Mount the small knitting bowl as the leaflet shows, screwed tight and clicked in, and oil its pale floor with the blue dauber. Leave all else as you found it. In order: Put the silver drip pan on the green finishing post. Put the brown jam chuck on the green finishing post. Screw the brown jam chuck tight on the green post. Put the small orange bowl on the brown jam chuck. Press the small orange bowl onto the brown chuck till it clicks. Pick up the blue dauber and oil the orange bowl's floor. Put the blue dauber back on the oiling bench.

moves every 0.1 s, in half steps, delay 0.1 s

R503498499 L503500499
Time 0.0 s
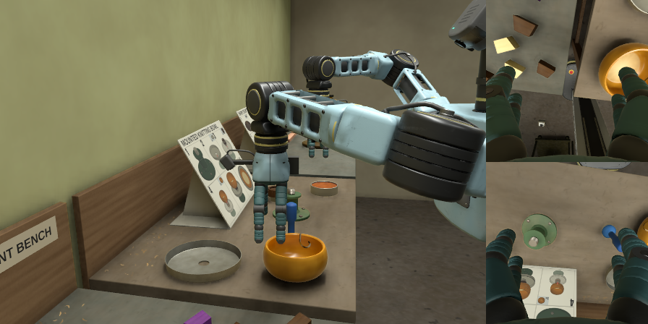C513 R554560540500600500488500401112t519434631i519566631m481566631r481434631e622507575 L513571431500600500513500599112t519566631i519434631m481434631r481566631e556527368

B500500494
B500500480
R503500499 L503498499 B500500465
B500500460
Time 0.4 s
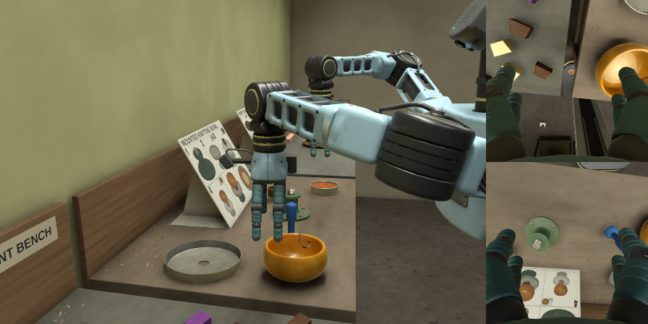C513 R557560542500600500484500401112t519434631i519566631m481566631r481434631e624507576 L512571435500600500516500599112t519566631i519434631m481434631r481566631e554527370

B500500470
hold
hold
hold
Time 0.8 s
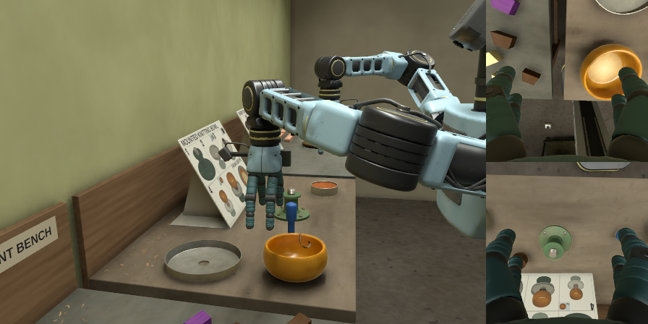C513 R563560549500600500477500403112t519434631i519566631m481566631r481434631e634508577 L512571445500600500523500597112t519566631i519434631m481434631r481566631e547527378

hold
hold
hold
R519500495t500509500i500491500m500491500r500509500 L492512507506490501500t500490500i500510500m500510500r500490500
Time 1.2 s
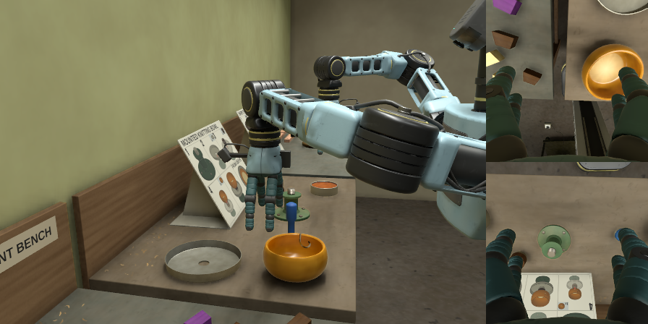C513 R563560548500600500477500403112t519434631i519566631m481566631r481434631e634508576 L511571444500600500523500597112t519566631i519434631m481434631r481566631e547527377

R538498490t500512500i500488500m500488500r500512500 L477526512514480504500t500488500i500512500m500512500r500488500
R557498485t500511500i500489500m500489500r500511500 L459548522520472505500t500489500i500511500m500511500r500488500
R570498483t500511499i500490499m500490499r500510499 L444562532522470506500t500489500i500511500m500511500r500489500
R567500484t500511500i500489500m500489500r500511500 L433574540522470506500t500489500i500511500m500511500r500489500
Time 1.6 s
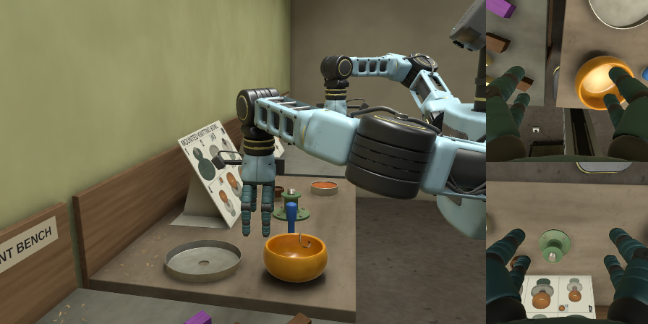C513 R570560546500600500477500403089t519448631i519553631m481553631r481447631e639512579 L506577447498600508510492599090t519552631i519447631m481447631r481553631e546530378

R558500488t500510500i500489500m500489500r500511500 L425582544523470504500t500489500i500511500m500511500r500489500
R537500492t500505500 L422586547523470504500t500489500i500511500m500511500r500489500
Rt500516499i500475498m500475498r500525498 L422588547526470503500t500489500i500511500m500511500r500489500
Rt500504500i500494500m500494500r500506500 L428582544526470503500t500489500i500511500m500511500r500489500
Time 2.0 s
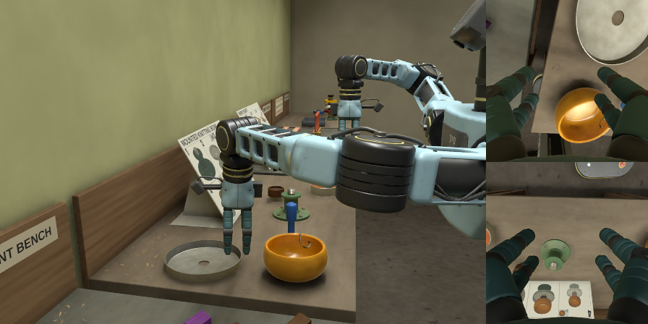C513 R577560545499600500477500403064t519459631i519540631m481540631r481460631e643517581 L493591455495598520494480598063t519538631i519459632m481459632r481540631e543538384

Rt500499500i500502500m500502500r500498500 L437572537526470503500t500488500i500511500m500511500r500489500
Rt500493500 L448558530525470501500t500488500i500512500m500512500r500488500
L460544521523470500500t500487500i500512500m500512500r500488500
L476526514518478501500t500494499i500513499m500513499r500487499
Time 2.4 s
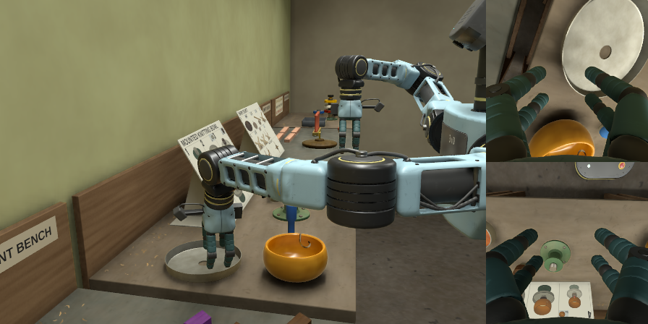C513 R577560545500600500478500403066t519458631i519541632m481541632r481459632e643517581 L484601461491594532478467592035t519524632i519472632m481472632r481528632e542545388

R504500498 L490512506511488502500t500494499i500506499m500506499r500494499
Lt500496500i500506500m500506500r500494500
Lt500496499i500505498m500505498r500495498
Lt500487495i500522492m500522492r500479492
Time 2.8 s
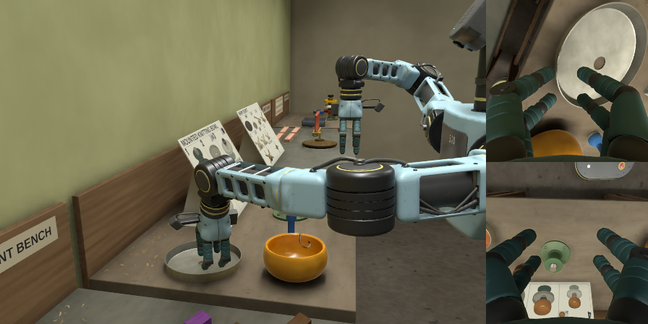C513 R577560544500600500478500403067t519458631i519542631m481542631r481458631e643517581 L482603462489593536473463589021t519518631i519481631m481481631r481519631e542546388

Lt500494498i500509497m500509497r500491497
Lt500487495i500520492m500520492r500480492
Lt500507503i500491504m500491504r500509504
R504498498
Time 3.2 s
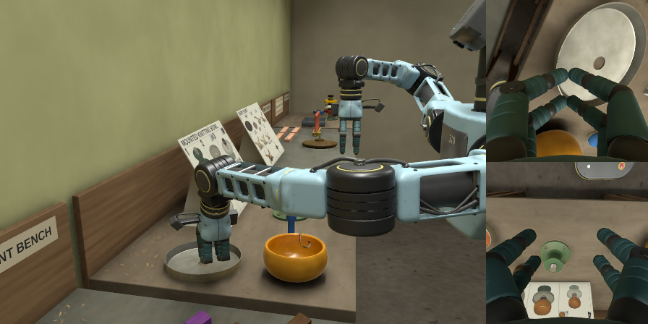C513 R577560544500600500478500403068t519458631i519542631m481542631r481458631e643517581 L482603462489593536473463589000t519509628i519495627m481493627r481507627e542546388

L504498498
hold
R504498498
hold
hold
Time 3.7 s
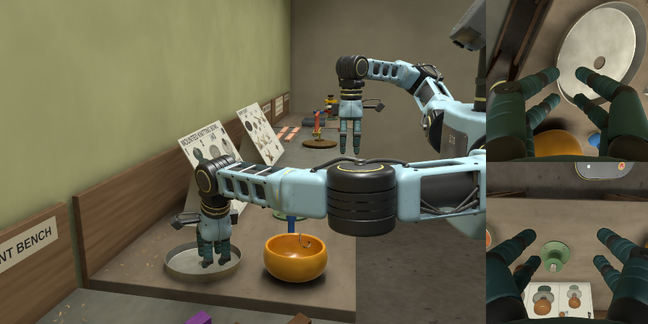C513 R577560544500600500478500403068t519458631i519542631m481542631r481458631e644517581 L482603462489593536473463589017t519517631i519484631m481484631r481517631e542546387

R507498520 L502514501
R512498539 L502530501
R515500553 L502546501
R515500553 L502552501
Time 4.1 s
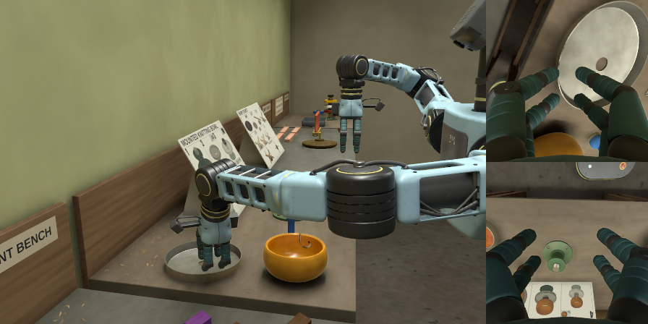C513 R579560549500600500478499403068t519458631i519542631m481542631r481458631e645523583 L482607463489593536473463589017t519517631i519484631m481484631r481517631e542548388

R511500537 L500548500
R507500520 L501540498
L502524497
hold
